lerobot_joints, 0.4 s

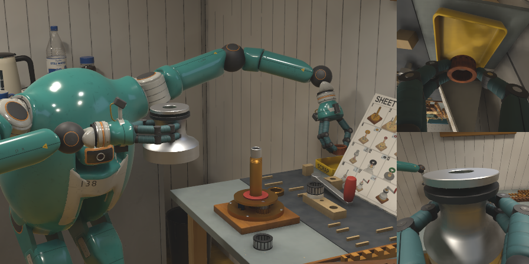R joints 74 77 -37 131 81 -10 100, 480 -22 282, 38 93 -1, 93 -38 1, 64, tips 0 -41 145, 12 40 146, -12 40 146. L joints 121 112 -119 64 -45 59 38, 471 683 83, 43 -12 -90, 26 97 -1, 37, tips 0 28 144, 12 -26 146, -12 -27 146. Torso joints 391. Base. Camera 1582 -924 659, -72 65 -26, 67 74 -2
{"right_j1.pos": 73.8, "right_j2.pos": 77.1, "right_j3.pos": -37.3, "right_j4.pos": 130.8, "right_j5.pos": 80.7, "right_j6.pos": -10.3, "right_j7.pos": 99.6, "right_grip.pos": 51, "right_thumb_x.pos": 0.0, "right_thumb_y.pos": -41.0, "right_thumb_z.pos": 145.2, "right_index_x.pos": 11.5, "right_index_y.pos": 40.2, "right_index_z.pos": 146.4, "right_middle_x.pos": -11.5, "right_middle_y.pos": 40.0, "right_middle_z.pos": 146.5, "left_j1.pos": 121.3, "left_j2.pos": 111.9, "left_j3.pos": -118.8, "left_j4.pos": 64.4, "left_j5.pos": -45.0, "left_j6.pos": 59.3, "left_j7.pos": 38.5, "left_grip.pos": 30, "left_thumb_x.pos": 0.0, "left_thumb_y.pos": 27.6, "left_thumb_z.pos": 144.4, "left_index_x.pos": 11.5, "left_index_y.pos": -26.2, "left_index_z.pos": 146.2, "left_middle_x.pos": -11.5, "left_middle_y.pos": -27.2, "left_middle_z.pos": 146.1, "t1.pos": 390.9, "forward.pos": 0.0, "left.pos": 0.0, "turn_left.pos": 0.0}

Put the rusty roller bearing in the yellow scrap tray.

{"right_j1.pos": 73.8, "right_j2.pos": 77.1, "right_j3.pos": -37.1, "right_j4.pos": 130.8, "right_j5.pos": 80.6, "right_j6.pos": -10.4, "right_j7.pos": 99.9, "right_grip.pos": 39, "right_thumb_x.pos": 0.0, "right_thumb_y.pos": -5.5, "right_thumb_z.pos": 135.4, "right_index_x.pos": 11.5, "right_index_y.pos": 11.4, "right_index_z.pos": 140.4, "right_middle_x.pos": -11.5, "right_middle_y.pos": 11.2, "right_middle_z.pos": 140.5, "left_j1.pos": 118.8, "left_j2.pos": 110.3, "left_j3.pos": -120.9, "left_j4.pos": 62.5, "left_j5.pos": -40.2, "left_j6.pos": 57.2, "left_j7.pos": 34.9, "left_grip.pos": 18, "left_thumb_x.pos": 0.0, "left_thumb_y.pos": -3.3, "left_thumb_z.pos": 132.4, "left_index_x.pos": 11.5, "left_index_y.pos": -2.5, "left_index_z.pos": 137.4, "left_middle_x.pos": -11.5, "left_middle_y.pos": -2.1, "left_middle_z.pos": 137.1, "t1.pos": 391.2, "forward.pos": -0.2, "left.pos": 0.0, "turn_left.pos": 0.0}
